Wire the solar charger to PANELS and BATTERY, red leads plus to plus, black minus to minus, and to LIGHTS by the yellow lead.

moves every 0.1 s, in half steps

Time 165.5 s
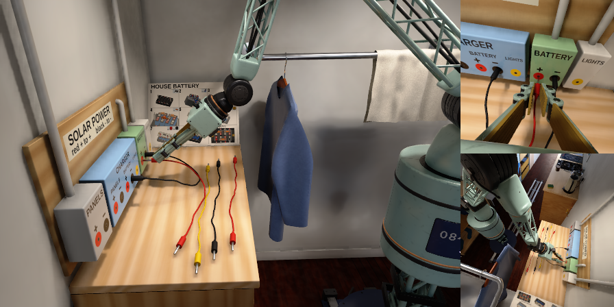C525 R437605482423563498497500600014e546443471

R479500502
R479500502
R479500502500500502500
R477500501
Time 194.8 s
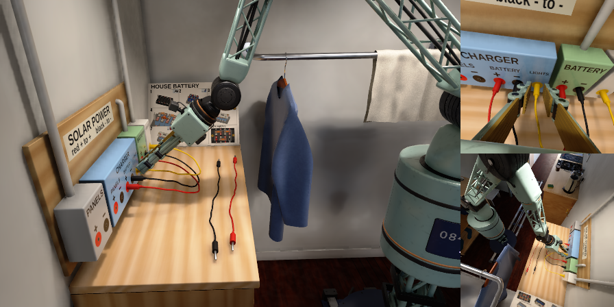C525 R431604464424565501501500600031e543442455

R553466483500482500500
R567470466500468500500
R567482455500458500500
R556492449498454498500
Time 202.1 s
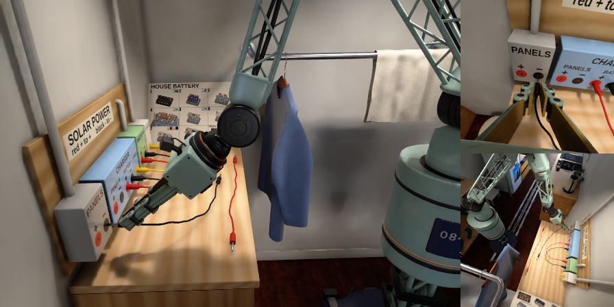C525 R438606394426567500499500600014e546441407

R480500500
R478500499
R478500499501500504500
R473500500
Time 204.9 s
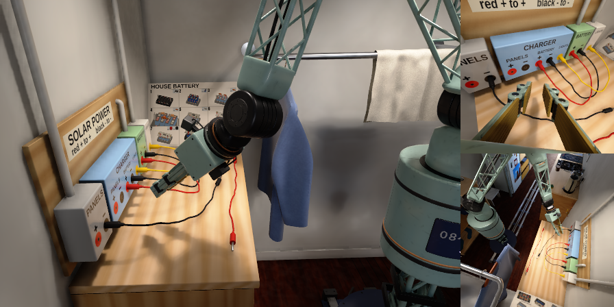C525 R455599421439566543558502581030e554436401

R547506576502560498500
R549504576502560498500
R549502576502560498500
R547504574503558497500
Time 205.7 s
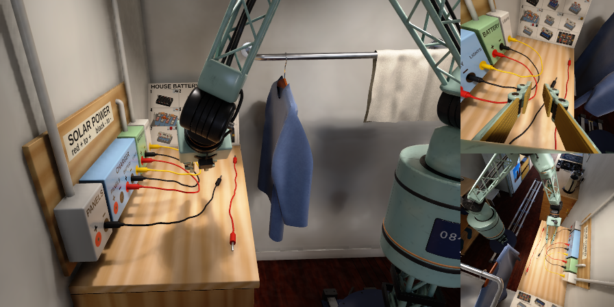C525 R474600452488567573599501515030e544443406

R547520576502556498500
R539534566502546498500
R528548549502532498500
R516554530502516498500
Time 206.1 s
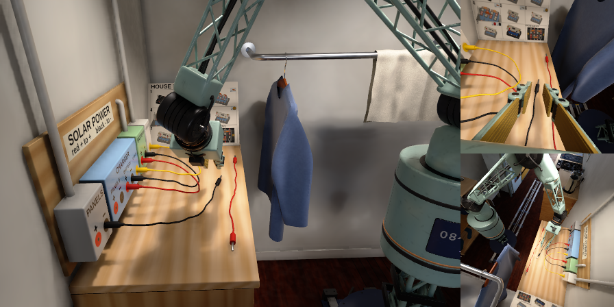C525 R482607465513567573598500482030e535451415

R509546516
R503526507
R500510500
hold
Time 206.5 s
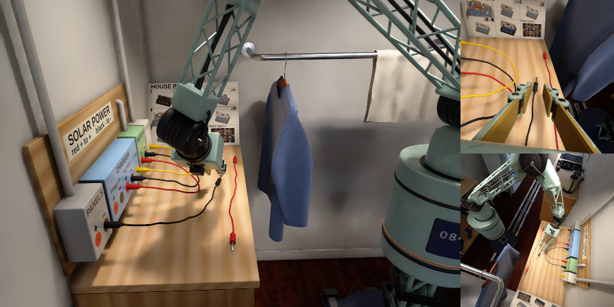C525 R483613467515566573598500480030e531456415

hold
R498510508
R500522516500502500500
R501542531500504500500
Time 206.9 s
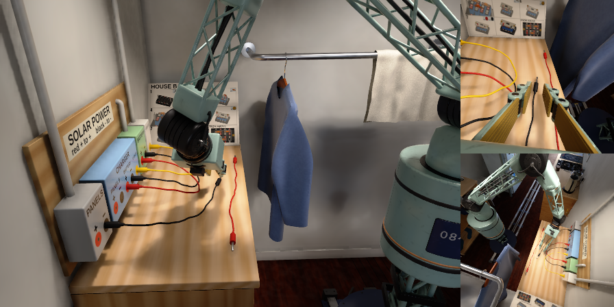C525 R483615469515566573598500480030e530458416

R502554539
R504558540498502502500
R505552532498502502500
R505536524
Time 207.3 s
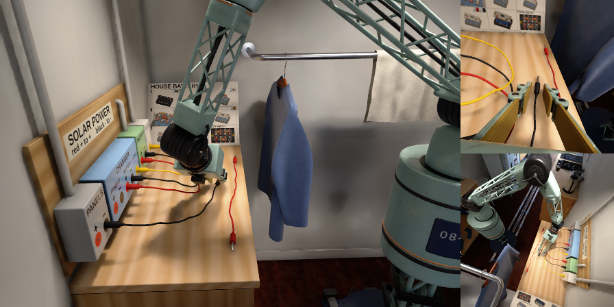C525 R484626476517567572597500477030e524465421

R501524515500498500470
R501510504
hold
hold
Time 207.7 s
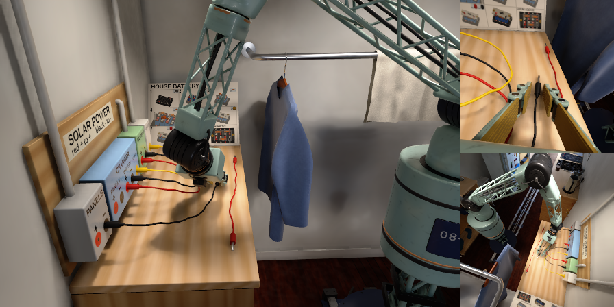C525 R484629478517567573597500478030e522467422

hold
hold
R500502500500500502500
hold
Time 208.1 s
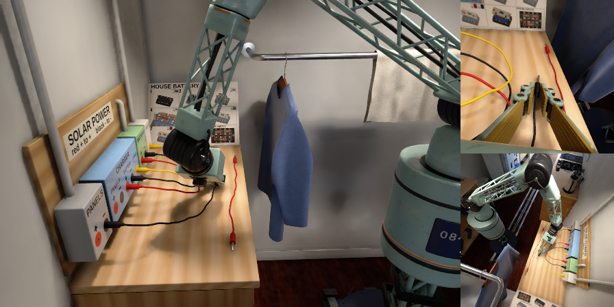C525 R484629478517567573597500478014e522467422

R500500500
R500482500
R500460498500498500500
R496430489500490500500
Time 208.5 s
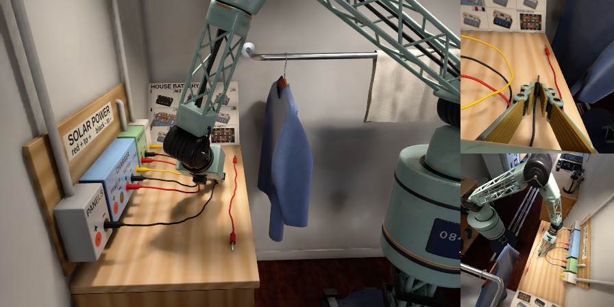C525 R484626478516567573598500478014e524464423

R487414477500478500500
R478426458500462498500
R473454447502450498500
R468476442504442501500
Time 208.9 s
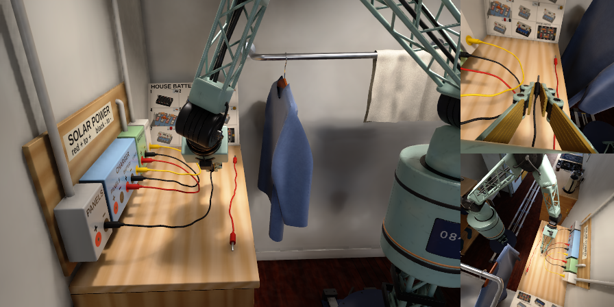C525 R480611471498567574600500503014e536450417

R468484440502440500500
R467488437500438500500
R465492437498440500500
R462492438498440502500
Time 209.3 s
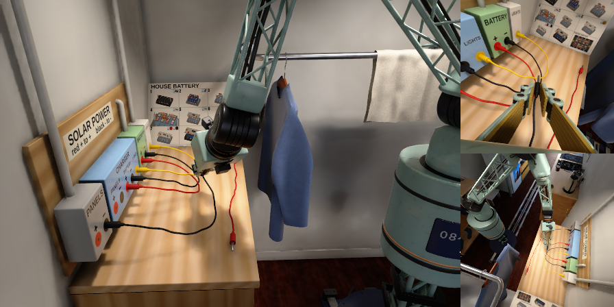C525 R473609458466565568589500545014e543443410

R462490438498440502500
R462490440498440502500
R460490440498440500500
R457492443498442500500
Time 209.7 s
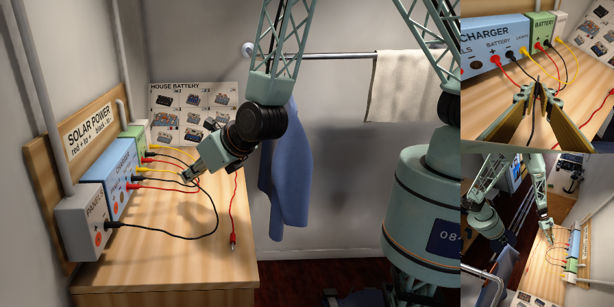C525 R465607445442565549563499577014e548438412

R457492443496442499500
R455490445496444501500
R456490447496444501500
R450494448496446501500
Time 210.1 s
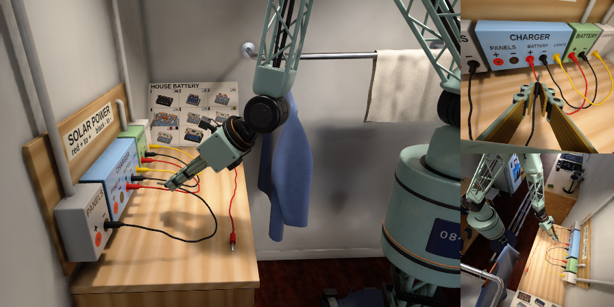C525 R457605433428566523530499595014e549436419

R448496450496446501500
R445500459496454501500
R449510479498470502500
R459512493
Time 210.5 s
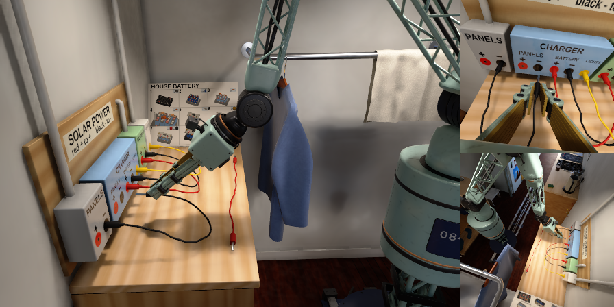C525 R447605424425566501501499600014e547437427

R477508501
R491500502498500502500
hold
R500502502
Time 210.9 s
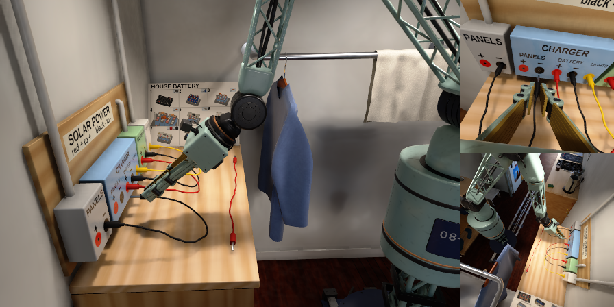C525 R444606424425566499499501600014e545439428

hold
hold
hold
R485498501500498500500
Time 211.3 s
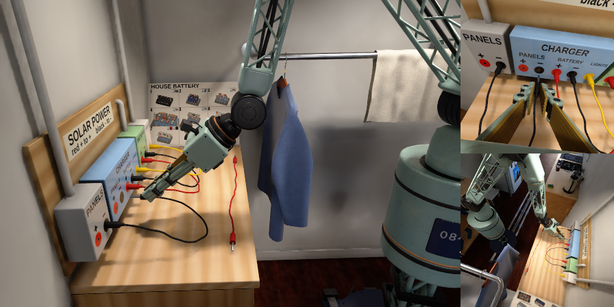C525 R444606424425566499499501600014e545439428

R473498502500496498500
R469500501500496498500
R473498500
R477498501
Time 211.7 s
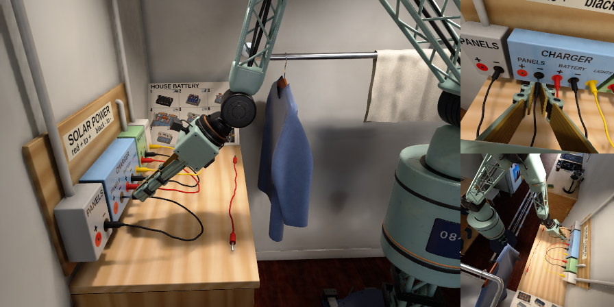C525 R438606424425566498497500600014e544440429

R477500501
R478500499
R478500499502500502500
R475498501501500504500
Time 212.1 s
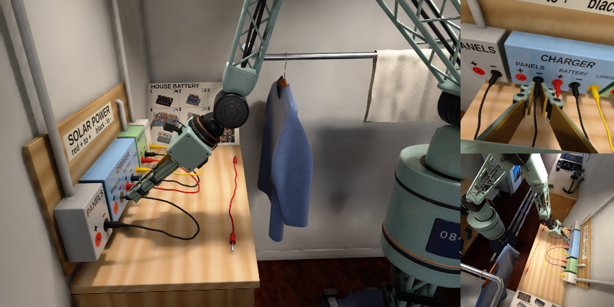C525 R434607424425566498497500600014e542441429

R477498501
R473500500499500504500
R473500500
R477500501
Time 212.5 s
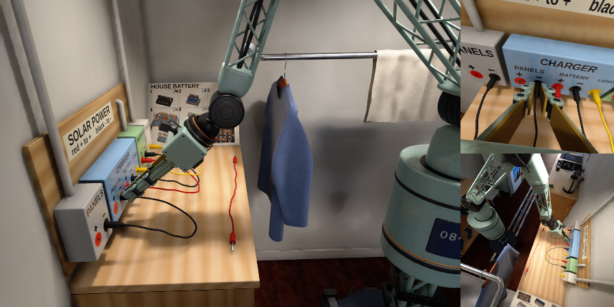C525 R431606424425566497497500600014e541443429

R477500501
hold
hold
hold
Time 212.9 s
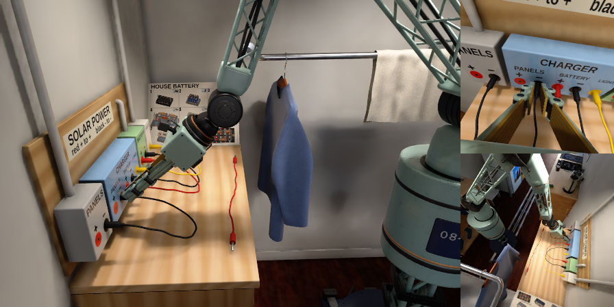C525 R431606424425566497497500600014e541442430

hold
R489500502499500504500
R498502502500500502516
R500502502
hold
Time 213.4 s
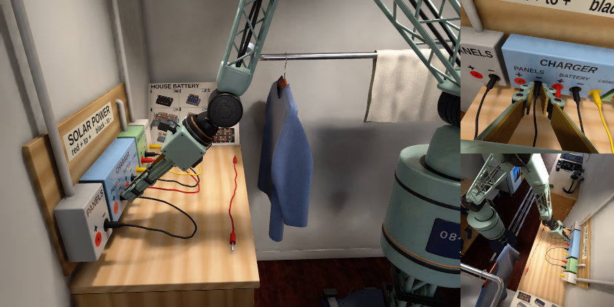C525 R430606424425566497496500600023e541442430

hold
R502498500
R515488499
R529476500500498500500
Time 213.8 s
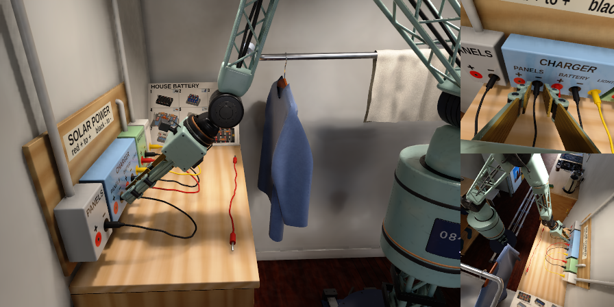C525 R431606424425566497497500600030e542442430

R553466499500488500500
R572468499500476498500
R574478498500464498500
R564490496500460498500
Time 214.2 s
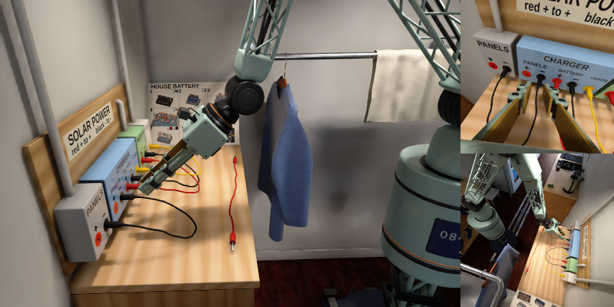C525 R444599424426566487482499598030e550434436

R558500496498456498500
R559500494498454498500
R562502495497452497500
R561504495497452497500
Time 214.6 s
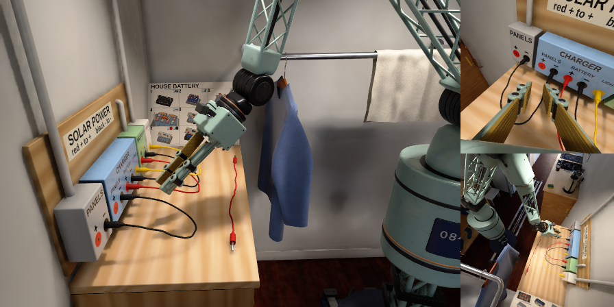C525 R456599423433566467454499589030e553432448

R562504497498452498500
R564504496498450498500
R567504494498446498500
R568504497498444498500
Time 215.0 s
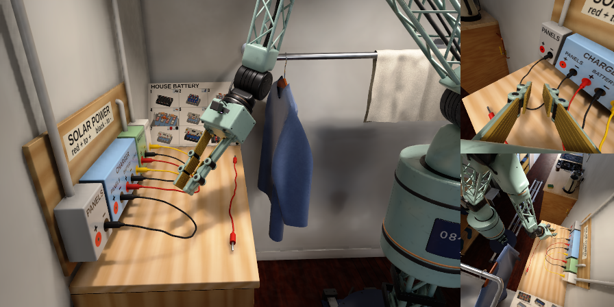C525 R469599422448567447428498569030e554432459

R573504496498444498500
R575506496499442496500
R577508496499440496500
R574514498499442496500
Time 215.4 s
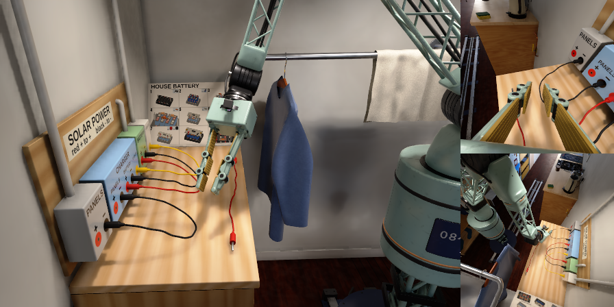C525 R484600422472567432407498536030e553435467

R573532494499444496500
R563550491498450498500
R539566490500466498500
R517570489500484498500
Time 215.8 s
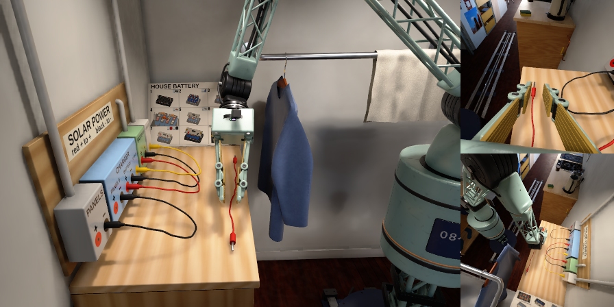C525 R497609420496567426400499505030e545443470

R504560491
R501542494
R500520498
hold
